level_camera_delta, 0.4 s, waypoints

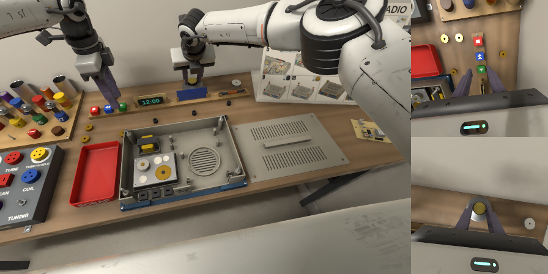R -50 430 568, -9 90 43, 98 0 20, 39. L -291 399 429, 0 100 -1, -22 1 98, 44. Base. Head -10 55. Camera 463, 0 82 57, 100 0 0

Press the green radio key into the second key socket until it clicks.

R500490500500500500461 L504513505501502500500
